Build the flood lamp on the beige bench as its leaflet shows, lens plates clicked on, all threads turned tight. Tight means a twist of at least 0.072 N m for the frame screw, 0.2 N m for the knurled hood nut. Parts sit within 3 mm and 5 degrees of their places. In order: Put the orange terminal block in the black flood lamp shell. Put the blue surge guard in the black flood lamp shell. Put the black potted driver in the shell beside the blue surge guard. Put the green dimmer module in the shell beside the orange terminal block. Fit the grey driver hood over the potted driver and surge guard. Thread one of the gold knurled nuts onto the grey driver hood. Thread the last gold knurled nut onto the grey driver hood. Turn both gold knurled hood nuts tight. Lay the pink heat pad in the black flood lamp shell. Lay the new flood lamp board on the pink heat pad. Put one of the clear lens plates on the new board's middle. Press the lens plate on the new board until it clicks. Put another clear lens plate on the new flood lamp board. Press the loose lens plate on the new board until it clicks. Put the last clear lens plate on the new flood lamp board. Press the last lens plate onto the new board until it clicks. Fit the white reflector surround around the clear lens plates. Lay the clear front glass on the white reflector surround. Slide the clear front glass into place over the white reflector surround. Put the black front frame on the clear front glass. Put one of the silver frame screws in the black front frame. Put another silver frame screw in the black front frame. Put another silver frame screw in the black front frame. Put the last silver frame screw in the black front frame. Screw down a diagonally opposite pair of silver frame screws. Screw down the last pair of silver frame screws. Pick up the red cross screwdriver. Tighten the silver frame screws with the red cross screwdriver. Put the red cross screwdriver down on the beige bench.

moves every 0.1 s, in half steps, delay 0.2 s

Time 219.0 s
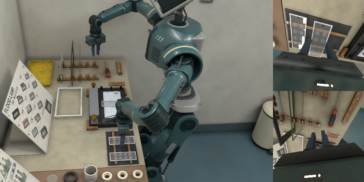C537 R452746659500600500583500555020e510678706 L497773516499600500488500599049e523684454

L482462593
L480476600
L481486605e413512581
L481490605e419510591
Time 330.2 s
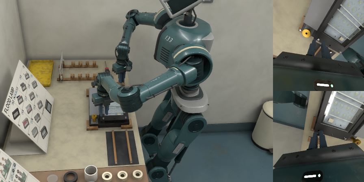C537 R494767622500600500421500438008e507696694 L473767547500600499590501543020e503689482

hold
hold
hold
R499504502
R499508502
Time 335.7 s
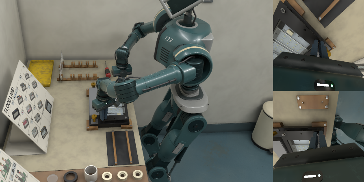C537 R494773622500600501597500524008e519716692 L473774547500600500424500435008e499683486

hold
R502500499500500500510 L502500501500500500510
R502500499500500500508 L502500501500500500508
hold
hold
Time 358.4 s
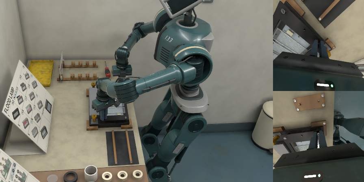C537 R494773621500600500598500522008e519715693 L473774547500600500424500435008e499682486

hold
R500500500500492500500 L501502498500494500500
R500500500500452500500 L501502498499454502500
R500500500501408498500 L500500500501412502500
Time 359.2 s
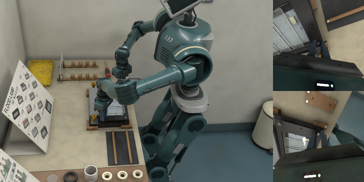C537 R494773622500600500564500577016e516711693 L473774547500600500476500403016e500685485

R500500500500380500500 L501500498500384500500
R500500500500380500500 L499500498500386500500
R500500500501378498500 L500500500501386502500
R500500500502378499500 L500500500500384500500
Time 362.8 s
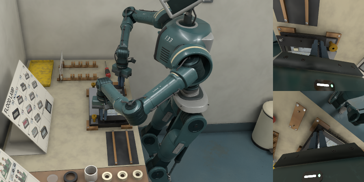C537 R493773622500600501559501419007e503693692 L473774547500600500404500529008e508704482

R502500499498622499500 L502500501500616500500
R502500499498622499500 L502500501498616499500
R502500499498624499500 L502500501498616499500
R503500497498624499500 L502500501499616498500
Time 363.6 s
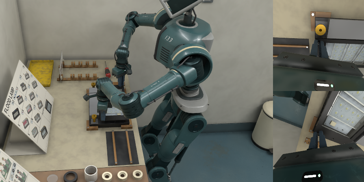C537 R493773622500600501416501446007e508700694 L473774547500600500527500596008e504695482

R501500496498624499500 L502500499498616499500
R501500496498622501500 L502500499498616499500
R501500496498622501500 L501498498498616499500
R499500496498622501500e510514501 L501498498500616500500
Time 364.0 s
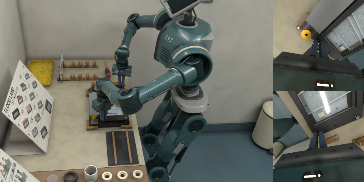C537 R494773622500600501408500540007e510703694 L473774548500600500593500536008e503692483

R499500498498622501500 L501498498500616500500
R499500498498624501500 L501498498498616499500
R499500498499624502500 L501498498498616499500
R498500499499622502500 L501498498498616499500e492480506
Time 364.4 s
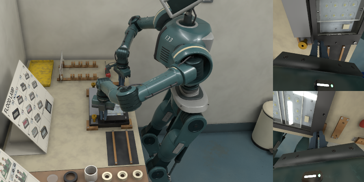C537 R494773622501600501461500592007e513707694 L473774548500600500593500465008e502689484

R498500499499620502500 L500498500500616500500
R498500499499622502500e513516499 L500498500499616502500
R498500501499622502500 L500498500499616502500
R498500501499620502500 L498498499498616499500
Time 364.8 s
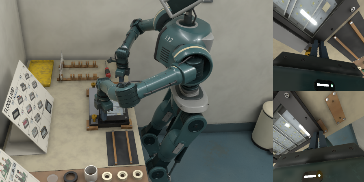C537 R494773622501600500546499589007e516711693 L473774547500600500537500407008e500686485

R499500502499614502500 L500498500498616499500
R499500502499574502500 L500498500500616500500
L499498502500608500500e494484507
R501500502502504501500 L499498502499570502500
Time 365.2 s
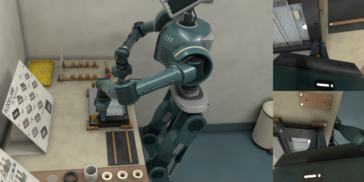C537 R494773621500600500596500527007e519715693 L473774547500600500457500410008e500684486

hold
hold
hold
R501500502500500500510 L499498502500500500510
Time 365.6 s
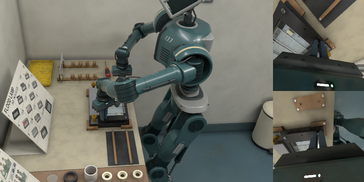C537 R494773621500600500598500522007e519716692 L473774547500600500424500435008e499682486

R501500502500500500509 L499498502500500500508
hold
R500500500
R500500500500472500500e491488502 L501502498500476500500
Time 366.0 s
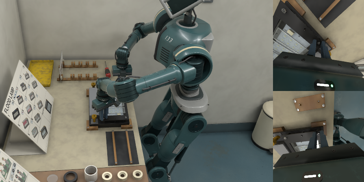C537 R494773622500600500598500522016e519715693 L473774548500600500424500435016e499682487

R500500500500426500500 L500500500500432500500
R500500500501392498500 L500500500500398500500
R500500500502380499500 L498500499500386500500
R500500500502378501500 L501502498500384500500
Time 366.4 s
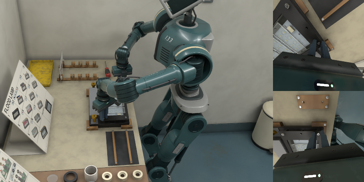C537 R494773622500600500585500553016e517713693 L473774548500600500447500415016e499683486

R500500500500378500500 L500500500499384502500
R500500500501380498500e483476502 L502500501499384502500
R500500500502380499500 L500500500502384501500
R498500499502380499500 L500500500502384501500
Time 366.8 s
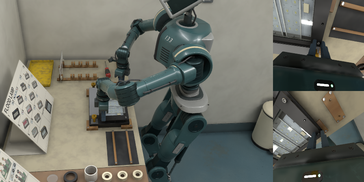C537 R494773622500600500515500599016e514709694 L473774547500600500527500404016e500686485

R501500498501378498500 L500500500500384500500e502510499
R500500500501378498500 L500500500500384500500
R500500500500378500500 L498500499502384501500
R500500500500378500500e486478498 L501500498500384500500
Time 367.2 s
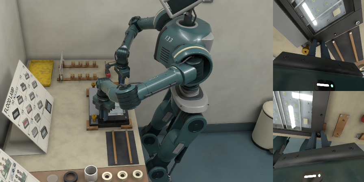C537 R494774622500600500434500575016e511705694 L473774547500600500589500455016e501689484

R500500500500378500500 L500500500500386500500
R500500500502380499500 L500500500499386502500
R500500500502380499500 L500502500499384502500
R500500500502378501500 L500500500500384500500
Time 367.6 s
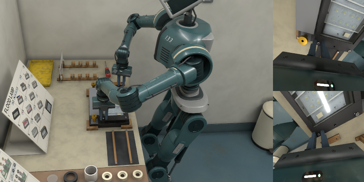C537 R494774622500600500401500487016e509701694 L473774547500600500589500545016e503692483

R500500500500378500500 L500500500502384501500e504512499
R500500500500378500500 L500500500502384501500
R498498499500378500500e485478494 L500500500500384500500
R500500500502380499500 L500500500500386500500
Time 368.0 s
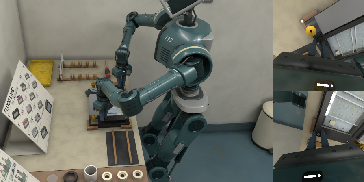C537 R494774622500600500437500422016e507698693 L473774547500600500537500593016e504695482

R501500498502380499500 L500500500500386500500
R501500498501378498500 L500502500500384500500
R500498500500378500500 L500500500500384500500
R500500500500378500500e487478495 L500500500499384502500
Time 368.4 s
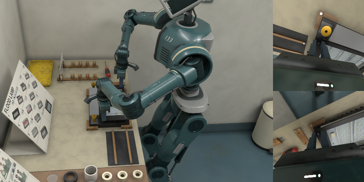C537 R494774622500600501518501402016e504694692 L473774547500600500457500590016e506700482

R500500500500380500500 L502500499500384500500
R498500499500406500500 L500500500500384500500
R500500500500450500500 L500500500500384500500e508518500
L500500500499410502500
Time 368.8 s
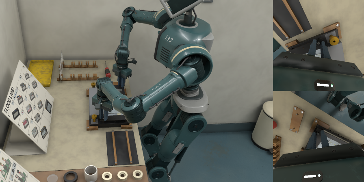C537 R494774622500600500589500455016e501690691 L473774547500600500402500519016e508704482

L500500500500454500500
hold
hold
hold
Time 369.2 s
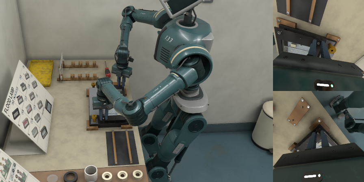C537 R494773622500600500592500461016e501690691 L473774547500600500403500478016e509706482

R500500500500500500484 L500500500500500500484
hold
hold
hold
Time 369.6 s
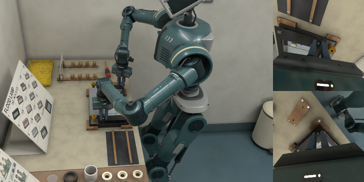C537 R494773622500600500592500461008e501690691 L473774547500600500403500478008e509706482

hold
hold
R502500501500526500500 L500500500500526500500
R502500501500572500500 L500500500500570500500
R502500501500608500500 L500500500500602500500
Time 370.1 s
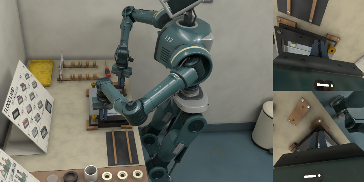C537 R494773622500600500589500455007e501690691 L473774547500600500401500484008e509706482

R502500501498622499500 L500500500500612500500
R502500499498622499500 L500500500500614500500e488472499
R502500499498622499500 L500500500500616500500
R502500499498622499500e508512502 L502500501500616500500
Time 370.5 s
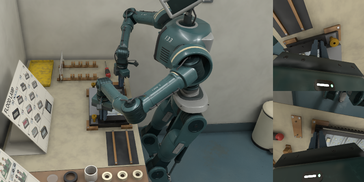C537 R493773622500600500529501404007e504694692 L473774547500600500418500557008e507702482

R502500499498624499500 L502500501498616499500
R503500497498622499500 L502500501498616499500
R503500497498622499500 L502500501500616500500
R503500497498622501500 L502500501500616500500
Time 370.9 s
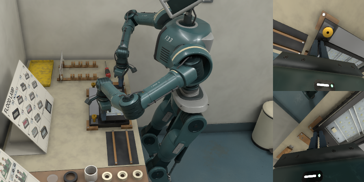C537 R493774622500600501446501416007e506697693 L473774547500600500486500599008e505697482

R503500497498622501500 L502500501500614500500
R503500497498622501500 L502500501498616499500
R501500496498622501500e510514501 L502500499498616499500e489476503
R501500496498624501500 L502500499499616498500
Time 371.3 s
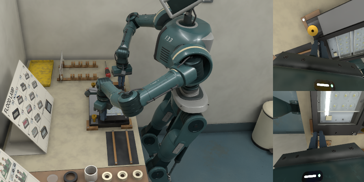C537 R494774622500600501401500487007e509701694 L473774547499600500564500577008e504694483

R501500496498622501500 L501500498499614498500
R499500496498622501500 L501500498498616499500
R499500496498622501500 L501500498500616500500
R499500498498624501500e512516501 L501500498500616500500
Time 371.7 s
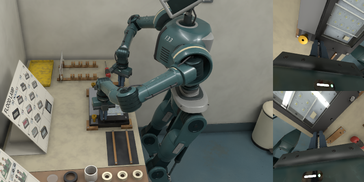C537 R494774622500600501426500567007e511705694 L473774547500600500600500505008e502690484

R499500498498624501500 L501498498498616499500
R499500498498622501500 L501498498498616499500
R498500499499622502500 L500498500498616499500e492478508
R498500499499622502500 L500498500500616500500
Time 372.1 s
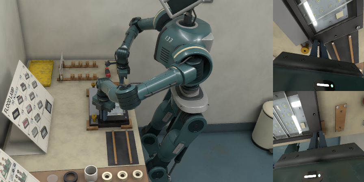C537 R494774622501600500515500599007e514709694 L473774547500600500564500423008e501688484

R498500499499622502500 L500498500500614500500
R498500501499622502500e513518497 L500498500500616500500
R499500502499620502500 L500498500498616499500
R499500502499596502500 L500498500498616499500
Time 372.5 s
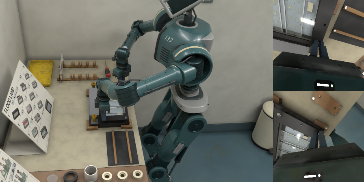C537 R494774622501600500579499561007e517713693 L473774547500600500497500400008e500685485

R500500500500550500500 L500498500500616500500
R500500500500514500500 L499498502500592500500
L499498502500548500500
hold
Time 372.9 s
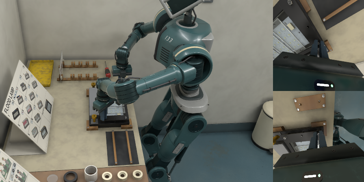C537 R494774622500600500597500522007e519715693 L473774547500600500426500433008e499683486

hold
R502500501500500500513 L499498502500500500512
hold
hold
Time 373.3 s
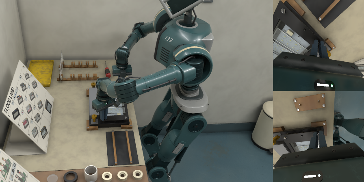C537 R494774622500600500597500522010e519715693 L473774547500600500424500435009e499683486

R500500500
R500498500 L501498498
R500482500 L501482498
R498466499500496500500 L502466501500496500500e503472490
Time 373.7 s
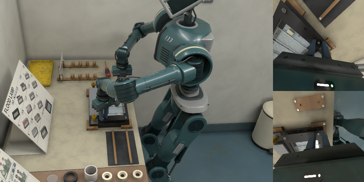C537 R494773622500600500597500522020e519715693 L473774547500600500424500435020e499682486

R490462497500476500500 L510464501500476500500
R480470497500452500500 L520472503500452500500
R472484497500430500500 L528486503500428500500
R466496497500416500500 L532494504500414500500
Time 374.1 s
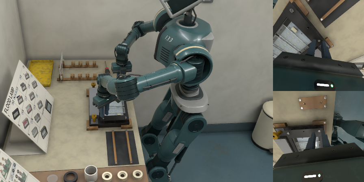C537 R492767621500600500592500538020e516712693 L475768548500600500436500423020e500678485

R464500497501408498500e471482491 L536500503500406500500
R462502494502404499500e470482490 L536500503502404501500
R462500494502404501500 L538502504502402501500
R464500497500402500500 L538502504500400500500
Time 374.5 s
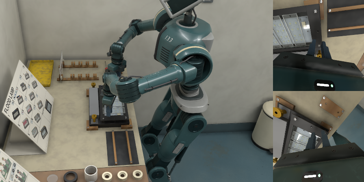C537 R484766621500600500551499586020e511709691 L482767548500600500495500400020e501680482

R464500497500402500500 L538502506500400500500
R462502496500402500500 L536500505500402500500
R462502494500402500500 L538500504500402500500e506514491
R462500496500402500500 L538500504500402500500
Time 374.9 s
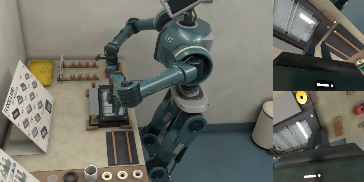C537 R477767620500600500484500599020e507707689 L490767549500600500561500421020e503684480

R464500497500406500500 L538502504500404500500
R466500497500410500500e478482488 L534502505502408501500
R470500496502422501500 L528500503502420501500
R476500498502436501500 L524500502500436500500
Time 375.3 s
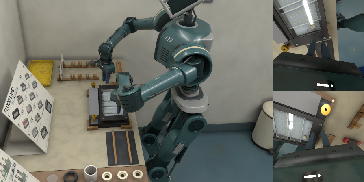C537 R468767619500600500421500561020e502704686 L499767550500600500599500485020e505688479

R482502497500454500500 L518500503500454500500
R488500499500470500500 L512500501500468500500
R494500498500484500500 L506500500500484500500
R498500499 L502500501500494500500
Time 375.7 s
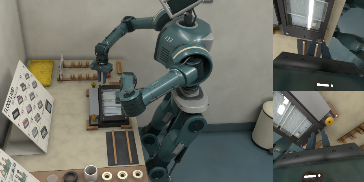C537 R465767618500600500406500535020e500702685 L502767551500600500599500516020e506692478

hold
R499500502500500500500
hold
hold
hold
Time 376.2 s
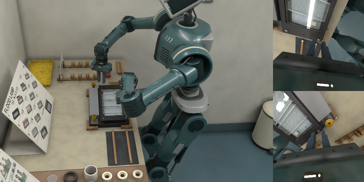C537 R465767618500600500406500534020e500702685 L502767551500600500599500517020e506692478

R500510500 L500512500
R502520501 L502522499
R502526501 L502528499
R500524500 L501526498
R498520499 L500522500
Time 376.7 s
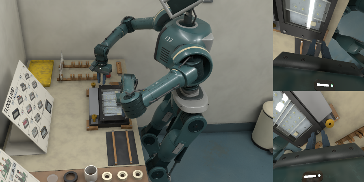C537 R465771619500600500406500534020e500704684 L502771551500600500599500517020e507694478

R500516500 L500516500
R501510498 L500510500
hold
hold
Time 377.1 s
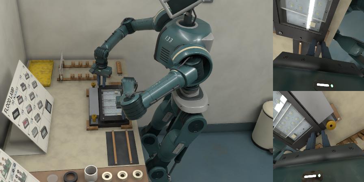C537 R465774618500600500406500534020e500705684 L502774551500600500599500517020e507696478

R500498500500500500480 L500500500500500500480
hold
hold
R500500500
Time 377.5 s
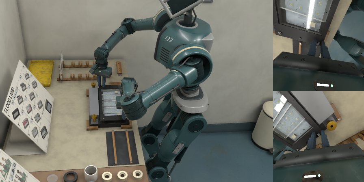C537 R465774618500600500406500534009e500705684 L502774550500600500599500517009e507696478

hold
hold
R500500500500546500500 L502500501500546500500
R500500500500592500500 L502500501500594500500e485470511
R500500500499612502500 L502500501498616499500
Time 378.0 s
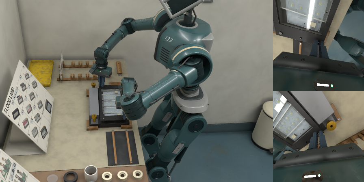C537 R465774618500600500407500536008e501706683 L502774550500600500599500514008e507695479

R500500500498614501500 L502500501498618499500
R500500500498616501500 L504500501498620499500
R499500502500616500500e507514498 L504500501499620498500e481462518
R499500502500614500500 L504500501499620498500
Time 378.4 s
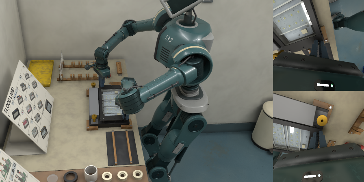C537 R465774618500600500461500592008e503710683 L502774550499600500579500438008e503688481

R499500502500616500500 L504500501498620499500
R499500502500616500500 L504500501498620499500
R499500502499616502500 L504500501499620498500e483462525
R499500502499614502500e511516499 L504500499499618498500
